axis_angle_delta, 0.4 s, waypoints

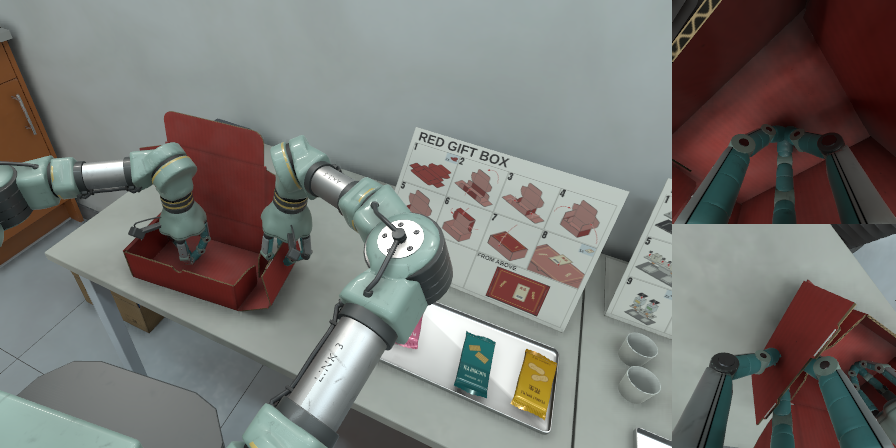R 549 -90 92, 1 14 -99, 3 99 14, 0, tips 0 -14 144, 5 -1 144, -4 -1 145. L 553 122 17, 2 0 -100, 18 98 0, 0, tips 0 7 146, 5 -2 146, -5 -2 146. Base. Camera -18 -334 746, 72 17 -67, 29 -96 6

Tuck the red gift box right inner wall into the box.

right position: 0.3 5.8 3.5; rotation: -1.00 0.05 0.02 8.4; gripper: 3.5; thumb: 0.0 2.6 -1.6; index: -3.3 -1.6 -3.3; middle: 3.3 -1.6 -3.4
left position: -0.2 0.1 -1.6; rotation: 0.44 0.89 -0.14 1.0; gripper: 4.7; thumb: 0.0 -3.0 -2.2; index: -3.7 2.0 -3.7; middle: 3.7 1.9 -3.7
